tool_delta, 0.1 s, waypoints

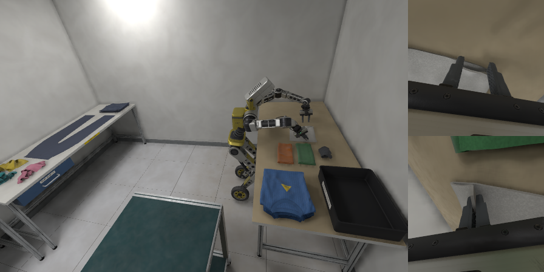R 817 1087 1471, 64 76 -7, -74 64 20, 3. L 913 1052 1722, 8 99 -9, 96 -10 -26, 42. Base. Camera 1913, -7 54 84, 99 13 0

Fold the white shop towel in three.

R500500500500500500497 L500500501500501500500 B501500500
